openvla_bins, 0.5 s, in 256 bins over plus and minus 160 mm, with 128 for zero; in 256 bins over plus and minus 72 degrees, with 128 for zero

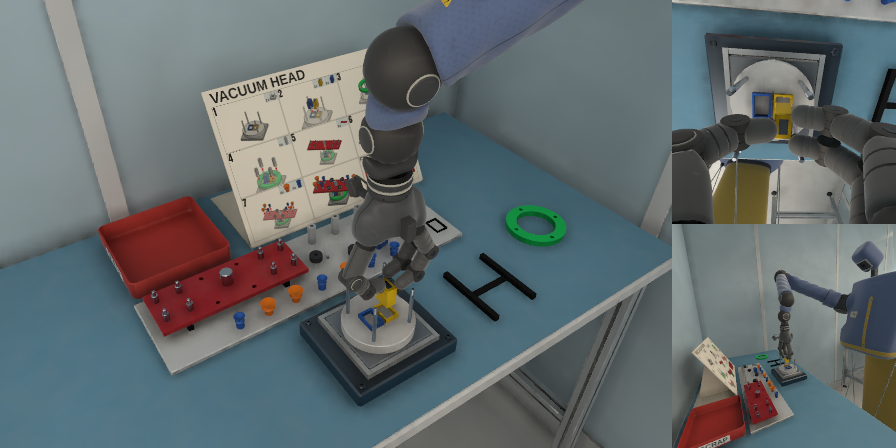R 76 91 898, 3 77 64, 83 -38 41, 11, tips 0 -18 158, 15 15 160, -15 15 160. Base. Camera 755, 0 -78 -63

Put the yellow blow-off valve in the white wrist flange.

128 137 136 128 128 128 0 128 128 128 128 128 128 128 128 128 128 128 128
